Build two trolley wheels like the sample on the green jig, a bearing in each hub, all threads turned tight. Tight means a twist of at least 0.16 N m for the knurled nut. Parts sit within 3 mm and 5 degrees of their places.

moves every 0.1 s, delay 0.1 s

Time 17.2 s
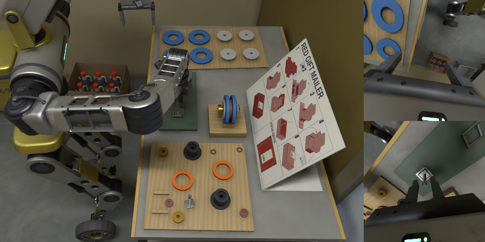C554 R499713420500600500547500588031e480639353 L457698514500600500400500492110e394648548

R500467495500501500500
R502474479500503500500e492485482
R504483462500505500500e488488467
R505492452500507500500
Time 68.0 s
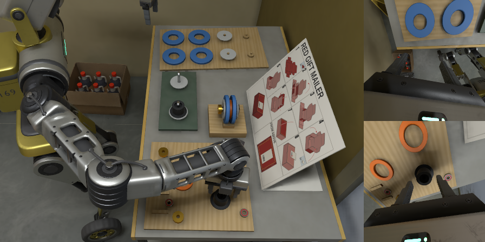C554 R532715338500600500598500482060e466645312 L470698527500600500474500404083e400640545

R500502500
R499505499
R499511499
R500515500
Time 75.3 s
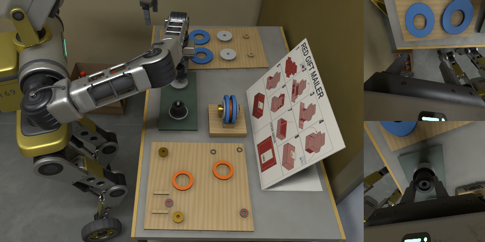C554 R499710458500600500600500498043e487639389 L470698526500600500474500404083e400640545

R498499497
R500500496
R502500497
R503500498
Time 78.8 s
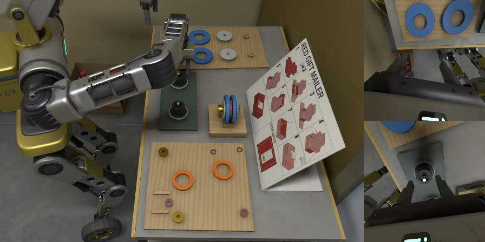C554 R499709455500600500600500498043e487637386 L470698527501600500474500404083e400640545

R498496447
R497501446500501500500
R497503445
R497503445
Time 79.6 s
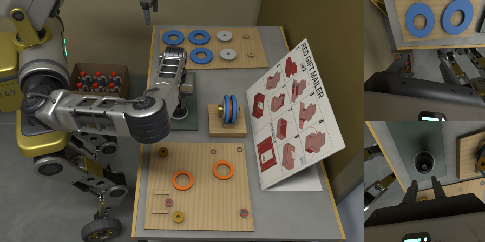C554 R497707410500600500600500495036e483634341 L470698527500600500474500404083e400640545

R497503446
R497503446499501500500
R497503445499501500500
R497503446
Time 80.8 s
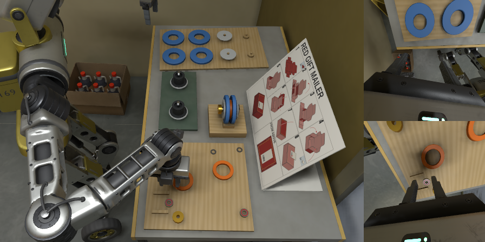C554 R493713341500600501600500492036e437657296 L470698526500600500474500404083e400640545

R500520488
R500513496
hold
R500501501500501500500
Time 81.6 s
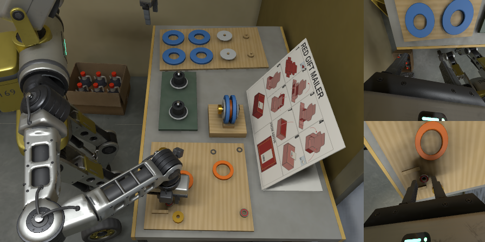C554 R493722335500600500600500491036e433658295 L470698527500600500474500404083e400640545

R499508500
R499510500
R500510499
R500507499
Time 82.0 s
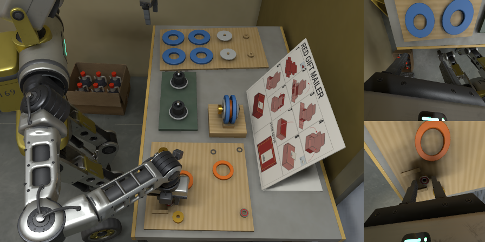C554 R493726335500600500600500491036e434658295 L470698526500600500474500404083e400640545

R500503500
hold
hold
R500500500500500500483
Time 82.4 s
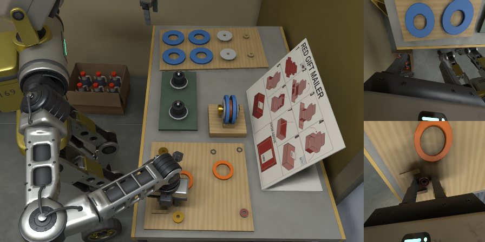C554 R493727335500600500600500491036e434658295 L470698526500600500474500404083e400640545

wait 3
R500500500500500500492
hold
hold
R500493500
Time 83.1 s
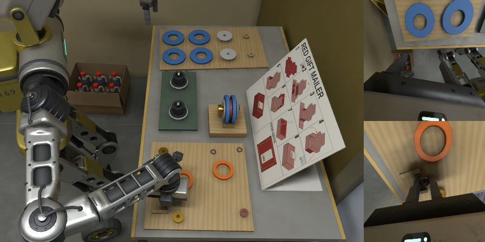C554 R493727335500600500600500491025e434658295 L470698526500600500474500404083e400640545

R500485502
R501476512
R502471524
R503472538
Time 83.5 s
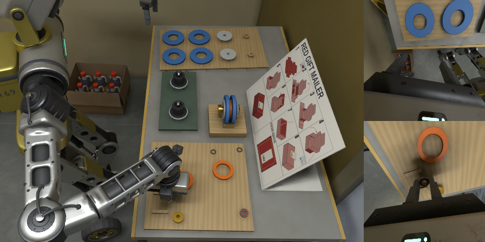C554 R493720338500600500600500490025e434658295 L470698526500600500474500404083e400640545

R504478548
R504484553
R504489555
R504492555
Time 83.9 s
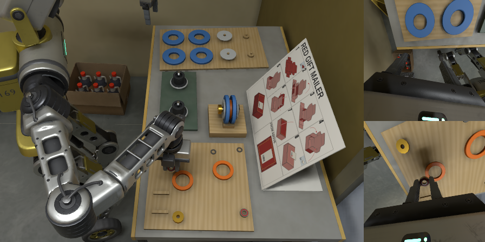C554 R494711359500600499600500491025e448651300 L470698526500600500474500404083e400640545

R505493555e544479533
R505493555e542479538
R505493555
R504494555
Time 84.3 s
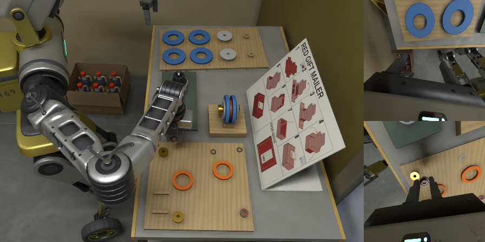C554 R496708382500600499600500491025e468642314 L470698526500600500474500404083e400640545

R504494553
R503494548
R503495541e518491538
R503496533
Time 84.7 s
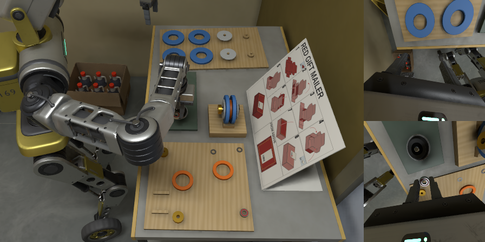C554 R497705404500600500600500491025e481638333 L470698527500600500474500404083e400640545

R502497525
R501498518
R501499512
R501499507
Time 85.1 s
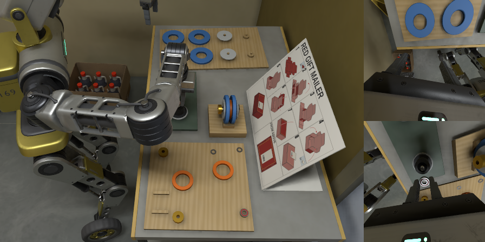C554 R498704414500600500600500491025e485636344 L470698526500600500474500404083e400640545

R501499504
hold
hold
R500500500
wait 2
R500501503
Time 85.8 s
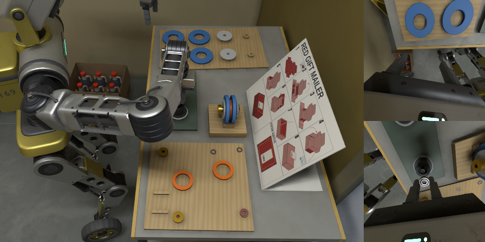C554 R498704416500600500600500491025e486636346 L470698526500600500474500404083e400640545

R500502507
R501505510
R501508510
R501509506
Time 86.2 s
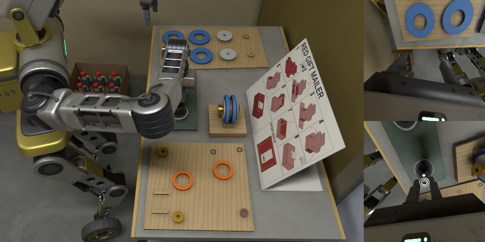C554 R499706419500600500600500491025e487636349 L470698527500600500474500404083e400640545

R500508502500501500500
R500507500500508500500
R500507500500514500500
R500507500500516500500
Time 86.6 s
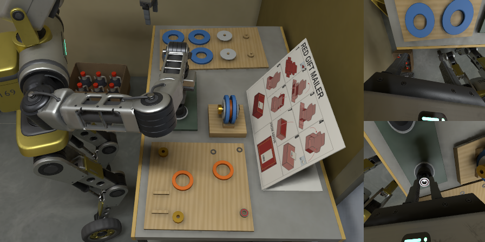C554 R499709420500600500599500483025e487638350 L470698526500600500474500404083e400640545

R500507500500514500500
R500507500500508500500
R500506499500503501510
R499506499500501501507
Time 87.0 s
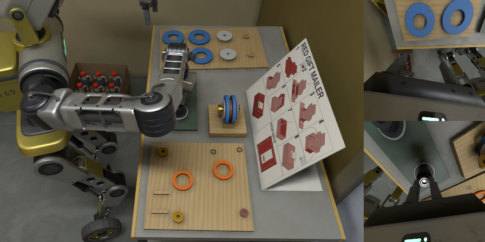C554 R499710420501600500595499467025e488638351 L470698526501600500474500404083e400640545

hold
hold
R500499500
R500496500
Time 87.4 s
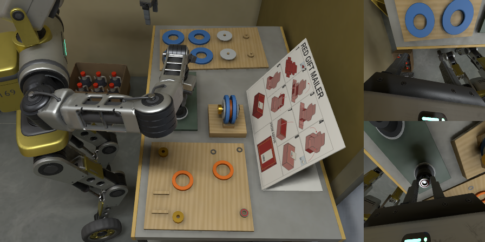C554 R498711420500600500594500467032e488639351 L470698526500600500474500404083e400640545

R500492500
R500491500
R501492500
R501494500
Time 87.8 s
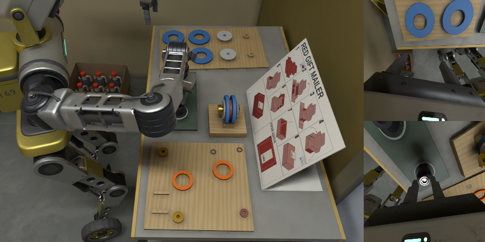C554 R498708420500600500594500467032e487638350 L470698526500600500474500404083e400640545

hold
hold
R500501500500500500482
hold
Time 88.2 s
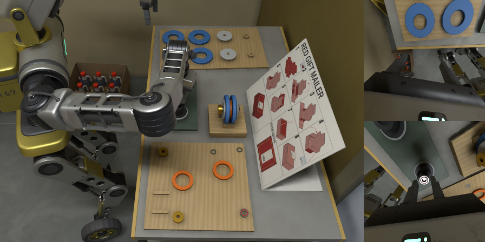C554 R499707420500600500594500467032e487637350 L470698526500600500474500404083e400640545

hold
hold
hold
R500502500499504500500
R500504500499510500500e500497503
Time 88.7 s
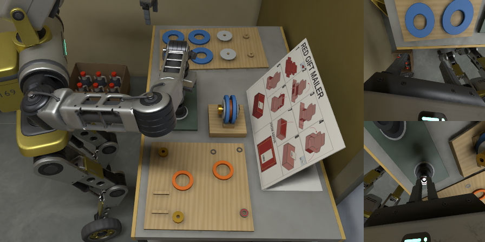C554 R499707420500600500594500466014e487637350 L470698526500600500474500404083e400640545

R500506500500515500500
R500507500501517500500
R500510500500518500500
R500513499500519500500
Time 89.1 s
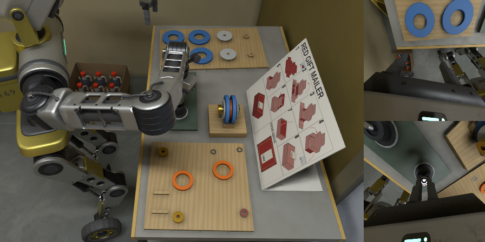C554 R499708420500600500585500447014e487636351 L470698526501600500474500404083e400640545

R499516499500519501500
R499517499499519501500
R500518499499519501500
R500518499500519501500
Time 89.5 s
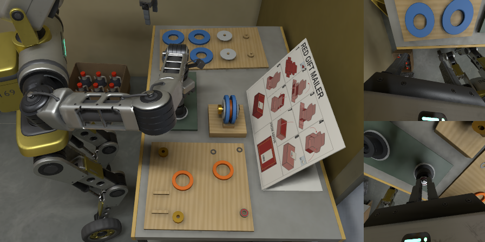C554 R499711420501600500566499425014e487637351 L470698526501600500474500404083e400640545

R500517499500519501500
R499517499500519501500
R499516500499516500500
R499516500499509500500
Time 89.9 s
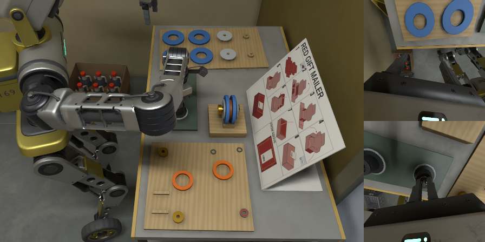C554 R499714420501600500544500410014e488638352 L470698526501600500474500404083e400640545

R500516500500488501500e502506504
R500516499500466502500e502507502
R500516499500455501500e502509501
R500516499500455501500e502511501
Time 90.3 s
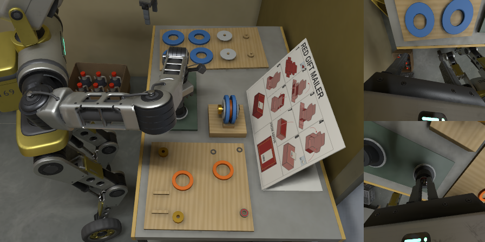C554 R499714420500600500565500424014e488638352 L469698526501600500474500404083e400640545

R500516499500471501500e502510502
R500516499500488501500e501506501
Re501505500
hold
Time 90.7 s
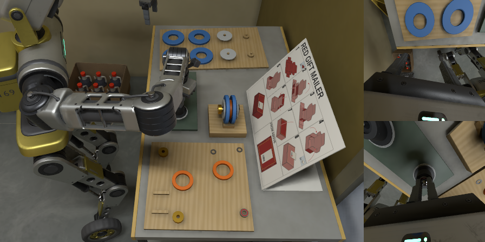C554 R499714420500600500587500450014e488639352 L469698526501600500474500404083e400640545

hold
R500510499
R500503499
R500489499
R500475499
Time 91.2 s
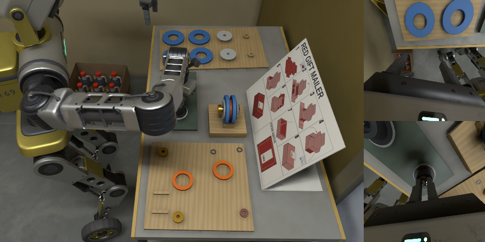C554 R499714420500600500587500450014e488638352 L470698527500600500474500404083e400641545

R503466494
R507469486500500500522
R515481472
R522495459
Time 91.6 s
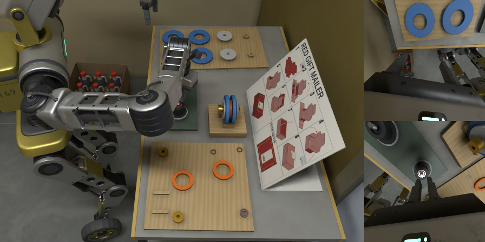C554 R500702417500600500587500451032e486634347 L470698527500600500474500404083e400640545

R525505453
R526509452
R526511452e487508472
R525510452
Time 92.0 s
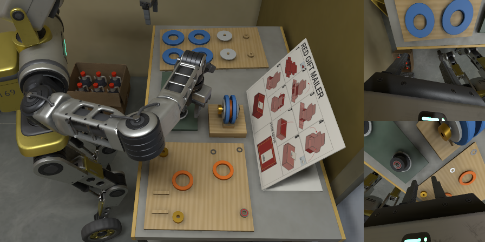C554 R510702398499600500587501451036e481637333 L470698526500600500474500404083e400640545

R525509453
R525510453
R526510453
R525510452499501499500
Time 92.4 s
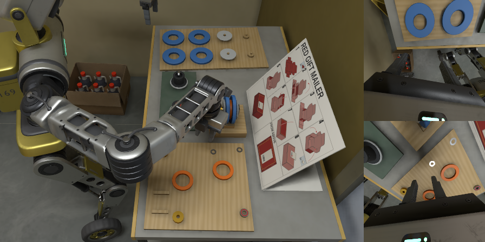C554 R521706378499600500587501451036e475641323 L470698526500600500474500404083e400640545

R525510452
R525509453e495503494
R526509453
R526509453
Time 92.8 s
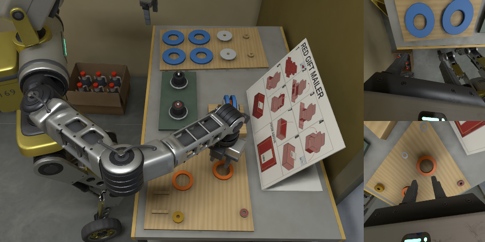C554 R532710357500600500587500450036e472644319 L470698526500600500474500404083e400640545

R525511454500500500500
R524511456
R522515460
R518518467
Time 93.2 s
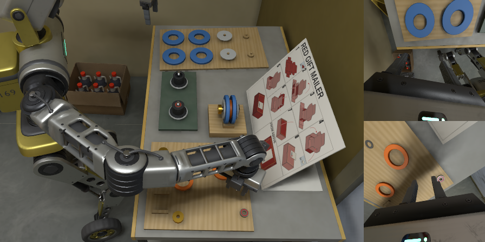C554 R543715338499600500587501450036e474647321 L470698526500600500474500404083e400640545

R511518479
R505515491
R502508497
R501502500
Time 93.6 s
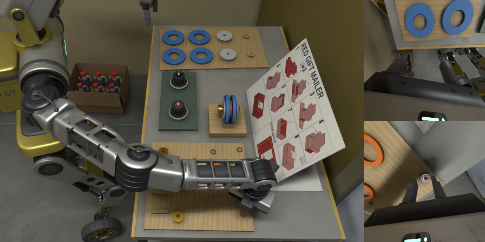C554 R548722328500600500587500450036e478652325 L470698526500600500474500404083e400640545

hold
hold
R500503499
R500506498
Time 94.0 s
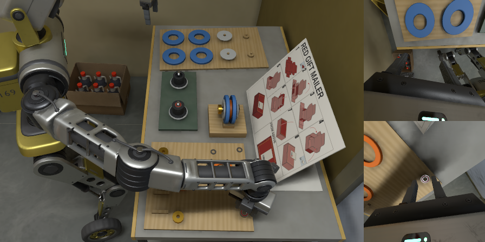C554 R548722328500600500587500450036e478652325 L470698526500600500474500404083e400640545

R500509498
R500511499
R500510500
R500506500
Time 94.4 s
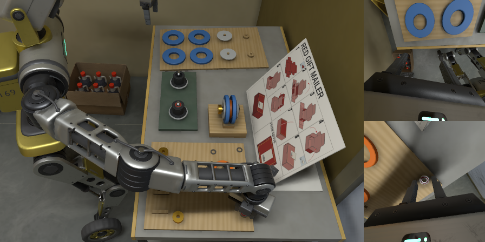C554 R548726327500600500587500450036e478654326 L470698526500600500474500404083e400640545

R501502500
R500501500
hold
hold
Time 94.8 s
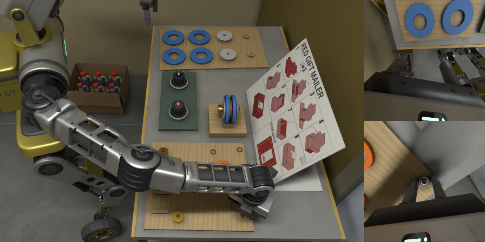C554 R549727327500600500587500450036e479655326 L470698526500600500474500404083e400640545

hold
R500500500500500500483
hold
hold
hold
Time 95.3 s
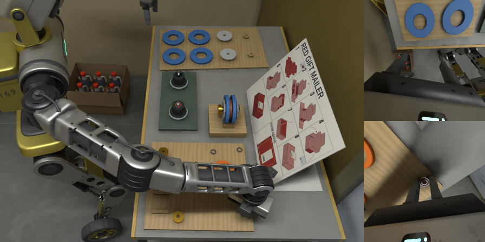C554 R548728327500600500587500450025e479655326 L470698526500600500474500404083e400640545

hold
R500500500500500500492
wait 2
R500494500
R499488503
R494483515
R489482529
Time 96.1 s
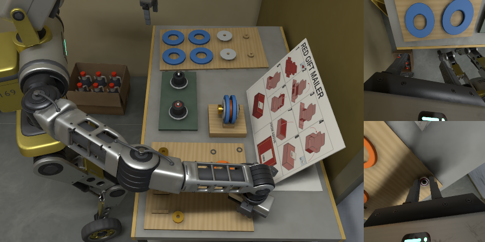C554 R548725327500600500587500450025e478654325 L470698526500600500474500404083e400640545

R484483540e493484491
R481487545
R480490548
R480491549
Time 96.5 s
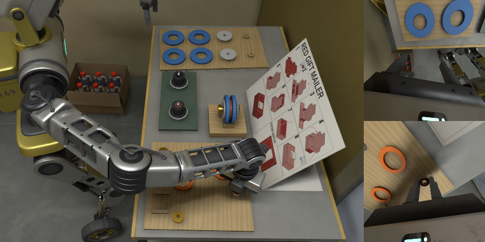C554 R542718343500600500587500450025e475648321 L470698527500600500474500404083e400640545

R480492550
R480492550
R480493550e508490513
R481494550
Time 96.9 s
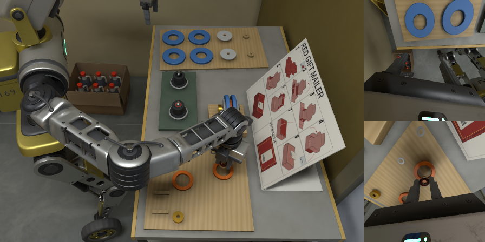C554 R533715364500600500587500450025e476645323 L470698526500600500474500404083e400640545

R481494549
R480494549
R480495550
R480495550
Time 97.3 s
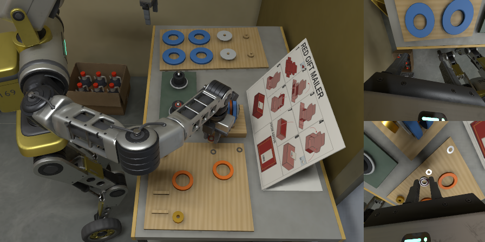C554 R525712385500600500587500450025e480642331 L470698526500600500474500404083e400641545

R480494550
R480494549e512492533
R480495549e511492536
R481494549
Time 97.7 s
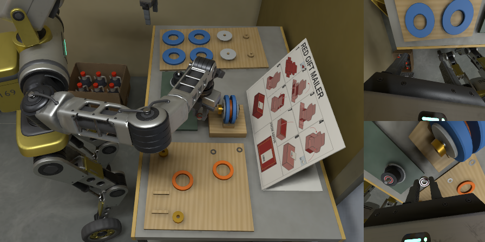C554 R516710407500600500587500450025e486639343 L470698526500600500474500404083e400640545

R481494550
R480494549
R480495548
R481495546
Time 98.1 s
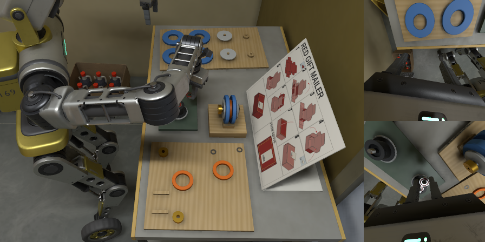C554 R507707428500600500587500450025e489637360 L470698526500600500474500404083e400640545

R484495541
R486496535
R489497528
R492498521
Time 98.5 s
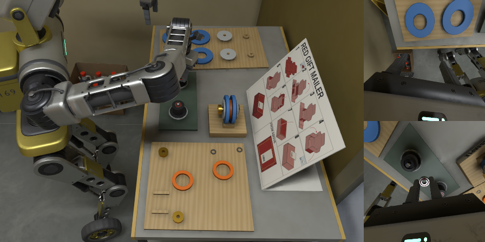C554 R500705446500600500587500450025e489637376 L470698527500600500474500404083e400640545

R495498515
R496499510
R497499506
R498499504
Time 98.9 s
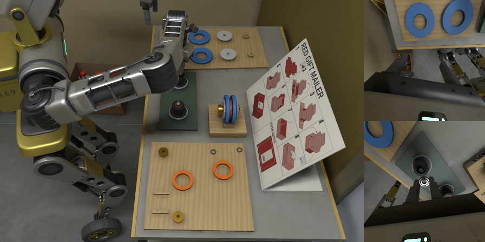C554 R497704453500600500587500450025e488637382 L470698526500600500474500404083e400640545

hold
hold
hold
R502501502
R504503505
